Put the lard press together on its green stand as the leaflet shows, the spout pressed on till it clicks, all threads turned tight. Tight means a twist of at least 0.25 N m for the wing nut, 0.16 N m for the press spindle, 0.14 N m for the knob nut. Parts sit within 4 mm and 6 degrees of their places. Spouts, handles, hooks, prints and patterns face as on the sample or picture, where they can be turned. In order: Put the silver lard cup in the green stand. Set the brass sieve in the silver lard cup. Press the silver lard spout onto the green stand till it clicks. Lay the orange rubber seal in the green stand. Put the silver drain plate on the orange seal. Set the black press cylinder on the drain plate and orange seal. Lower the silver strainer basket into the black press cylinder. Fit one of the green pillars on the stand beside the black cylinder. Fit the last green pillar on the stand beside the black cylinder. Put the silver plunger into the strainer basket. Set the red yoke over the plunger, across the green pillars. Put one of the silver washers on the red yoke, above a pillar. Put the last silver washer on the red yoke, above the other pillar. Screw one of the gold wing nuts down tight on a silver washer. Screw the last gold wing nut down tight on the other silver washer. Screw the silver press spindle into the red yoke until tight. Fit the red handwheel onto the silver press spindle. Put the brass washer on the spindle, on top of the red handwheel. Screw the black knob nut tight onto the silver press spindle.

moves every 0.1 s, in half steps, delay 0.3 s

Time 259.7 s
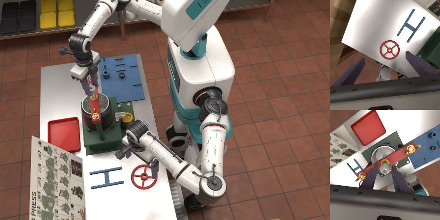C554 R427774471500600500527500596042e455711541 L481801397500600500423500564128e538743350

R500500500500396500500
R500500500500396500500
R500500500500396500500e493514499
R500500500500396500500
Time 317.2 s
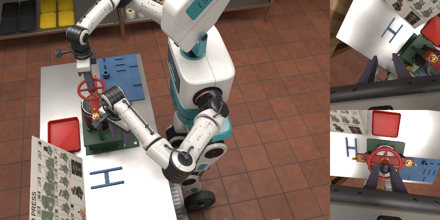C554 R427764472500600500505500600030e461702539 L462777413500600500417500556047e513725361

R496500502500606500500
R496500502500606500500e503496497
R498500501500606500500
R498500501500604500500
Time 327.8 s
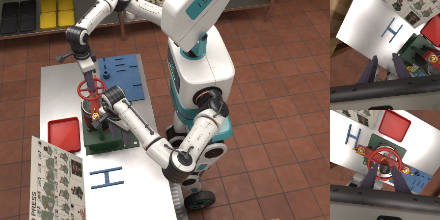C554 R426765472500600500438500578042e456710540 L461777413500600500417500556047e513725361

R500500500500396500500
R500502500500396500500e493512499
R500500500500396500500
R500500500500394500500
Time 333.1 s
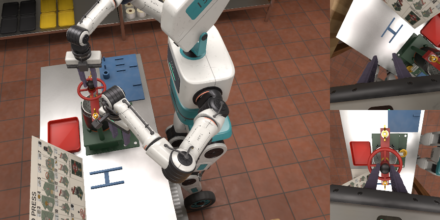C554 R427765472500600500600500492030e465697536 L462777413500600500417500556047e513725361

hold
hold
hold
hold
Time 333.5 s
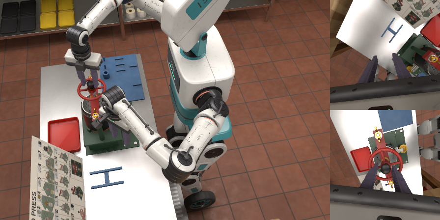C554 R426765472500600500598500480042e465697536 L462777413500600500417500556047e513725361

R500502500500474500500
R500500500500446500500e493508503
R499500503500424500500
R500500500500406500500
R500502500500398500500e485518506
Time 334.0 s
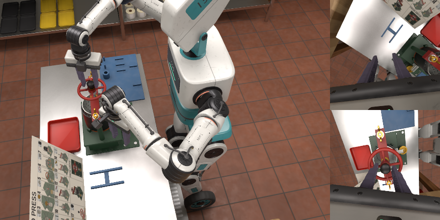C554 R427765472500600500600500493042e464698537 L462777413500600500417500556047e513725361

R500500500500396500500
R500498500500396500500
R500500500500396500500e486518504
R500502500500396500500
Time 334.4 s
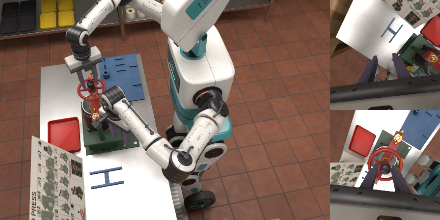C554 R426765472500600500574500567042e461702539 L462777413500600500417500556047e513725361

R500500500500396500500
R500500500500396500500e489514500
R500500500500398500500
R500500500501396502500
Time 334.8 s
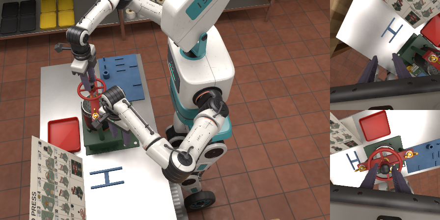C554 R426765472500600500505500600042e457707540 L462777413500600500417500556047e513725361

R500500500500396500500e491516500
R500500500502396499500
R500500500500396500500
R502500499500396500500e492514501
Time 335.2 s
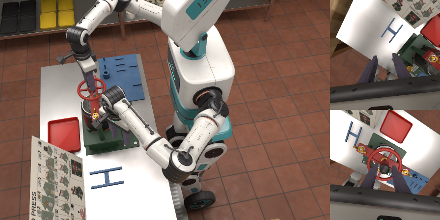C554 R426765472500600500433500574042e455710540 L462777413500600500417500556047e513725361

R500500500500396500500
R500500500501396502500
R500502500500398500500e496512500
R500500500500398500500
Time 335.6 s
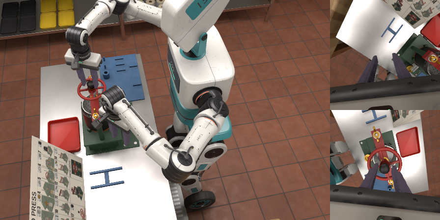C554 R426765472500600500400500504042e453714540 L462776413500600500417500556047e513725361

R500500500500400500500
R500500500500414500500e496508500
R500500500500434500479
R500500500500462500500
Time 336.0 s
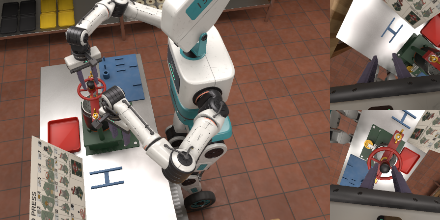C554 R426765472500600500425500434042e452717540 L462777413500600500417500556047e513725361

R500500500500486500500
R500500500500496500500
hold
hold
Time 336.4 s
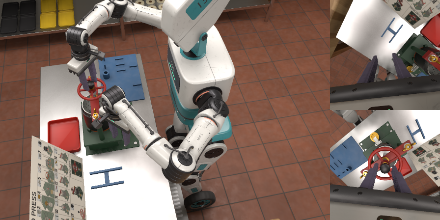C554 R426765472500600500450500413031e452718540 L462777413500600500417500556047e513725361

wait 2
R500500500500526500500
R500500500500556500500
R500500500500582500500e505486502
R500500500500600500500
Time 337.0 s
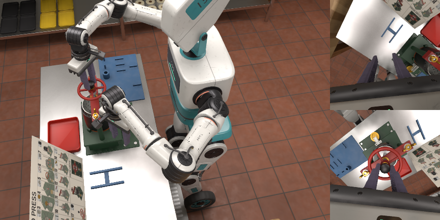C554 R426765472500600500449500414030e452718540 L462777413500600500417500556047e513725361

R500500500500608500500
R499500498500610500500e509484500
R499500498500610500500
R499500498500610500500
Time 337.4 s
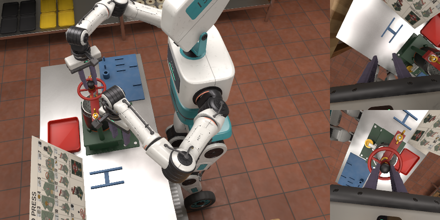C554 R427765472500600500407500463030e453715540 L462776413500600500417500556047e513725361

R497500499500610500500e510480498
R497500499500610500500
R497500499500610500500
R496500500500610500500e511480495
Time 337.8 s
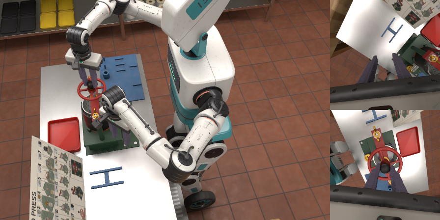C554 R427765472500600500410500544030e455711540 L462776413500600500417500556047e513725361

R496500500500610500500
R496500500500610500500
R496500500500610500500e515480494
R495500502500610500500
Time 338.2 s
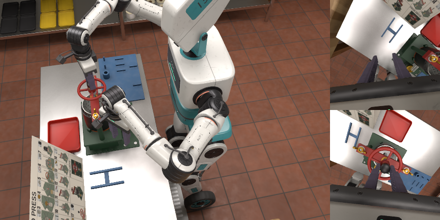C554 R427765472500600500471500596030e457707540 L462776413500600500417500556047e513725361

R495500502501610502500
R495500502500608500500e515478494
R495500502500592500500
R495500504503570501500
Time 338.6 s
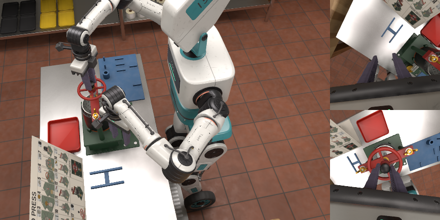C554 R427765471500600500551500586030e460704539 L462777413500600500417500556047e513725361

R495500504503540501500
hold
hold
R497500503500502500512
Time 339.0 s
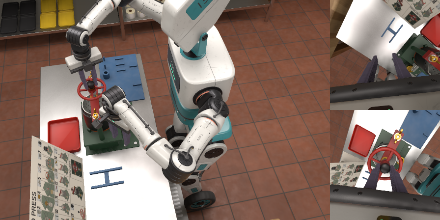C554 R427765471500600500591500542030e462701538 L462777413500600500417500556047e513725361

hold
hold
hold
hold
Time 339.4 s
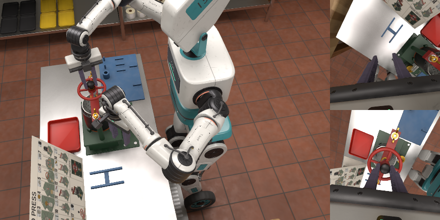C554 R427765471500600500592500540030e462701538 L462777413500600500417500556047e513725361

hold
hold
hold
R500480500
R503460501
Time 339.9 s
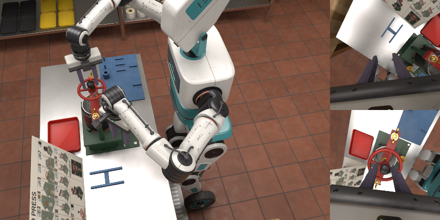C554 R426765472500600500592500539042e462701538 L462777413500600500417500556047e513725361

R513448510e518478505
R526450524500500500518e523470523
R545464548
R563482564
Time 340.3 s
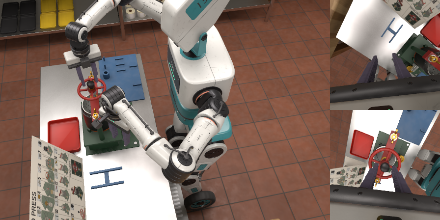C554 R428758473500600500592500540042e464698538 L462777413500600500417500556047e513725361

R572490575
R576492578e538482592
R576494578
R577494577
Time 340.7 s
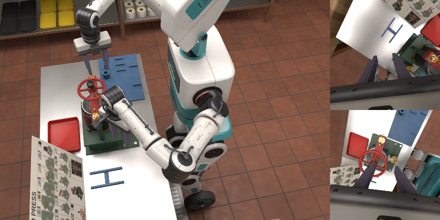C554 R440753485500600500592501539060e470693554 L462777413500600500417500556047e513725361

R575492576
R571494572
R556496558e536506556
R539496540
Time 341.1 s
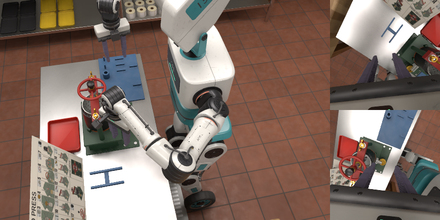C554 R456751502499600499592501539060e479692574 L462777413500600500417500556047e513725361

R521498519
hold
hold
hold
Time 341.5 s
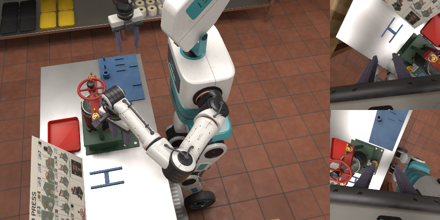C554 R466750511500600499592501539060e485693584 L462776413500600500417500556047e513725361

hold
hold
hold
hold
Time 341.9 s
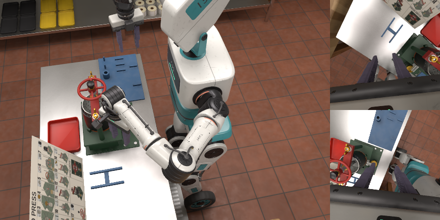C554 R466750511500600500592500539060e484693583 L462777413500600500417500556047e513725361

hold
hold
hold
hold
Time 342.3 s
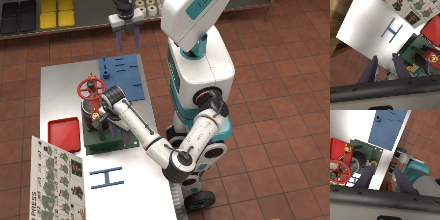C554 R466750511500600500592500539060e484693583 L462777413500600500417500556047e513725361

hold
hold
hold
hold
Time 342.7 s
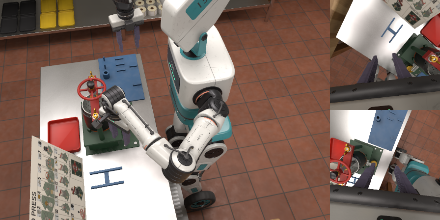C554 R466750511500600500592500539060e484693583 L462777413500600500417500556047e513725361

done
